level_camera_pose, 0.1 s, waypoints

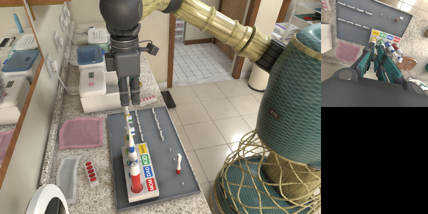R -80 360 479, -1 100 1, 24 1 -97, 10. Camera 1428, 1 63 77, 100 -1 0
R480590370499600501524501403010

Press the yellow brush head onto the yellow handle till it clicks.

R480592370499600501523501403000
